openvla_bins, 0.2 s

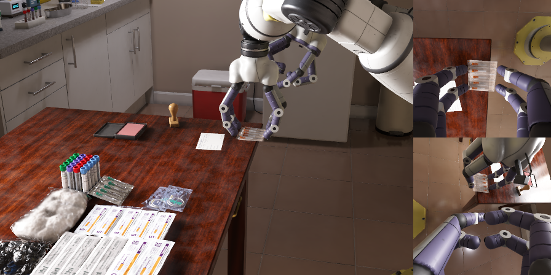R 244 -180 1823, -49 87 -4, -87 -48 11, 0, tips 0 0 234, 29 18 173, -29 18 173, -29 -18 173. L 145 -32 1714, 0 92 38, 98 8 -20, 79, tips 29 53 235, 29 -52 234, -29 -52 234, -29 52 235. Camera 660, 0 -92 -39

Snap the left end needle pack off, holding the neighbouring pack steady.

128 128 128 128 128 128 0 128 128 128 128 128 128 128 128 128 128 128 128 128 119 124 128 128 128 100 128 128 128 128 128 128 128 128 128 128 128 128
